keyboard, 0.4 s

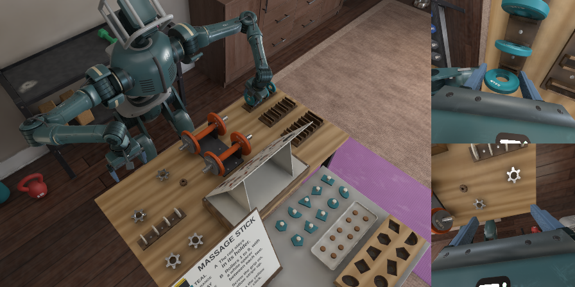R -340 968 631, -1 100 1, -74 0 -67, 110. L 146 1155 1171, -23 94 25, 63 34 -70, 67. Base. Camera 1216, -2 79 61, 100 3 0

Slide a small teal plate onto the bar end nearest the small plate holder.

L> a57 r13 s66 i2 j2 x10
